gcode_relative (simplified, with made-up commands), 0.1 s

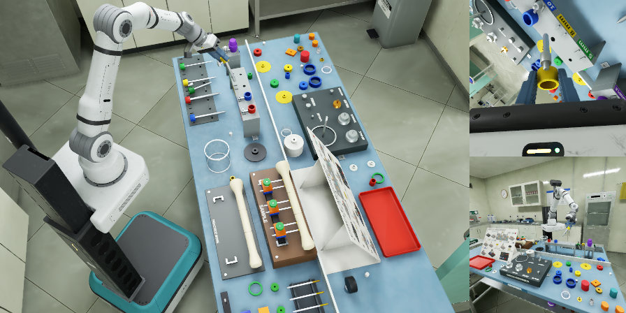R 678 -141 257, 28 -57 -78, 8 82 -57, 30. Base. Camera -402 -901 1466, 47 32 -82, 50 -86 -5

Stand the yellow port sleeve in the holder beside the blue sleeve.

G91 G1 X1.3 Y-4.8 Z1.3 A2.1 B-2.2 C-2.9 S1.1
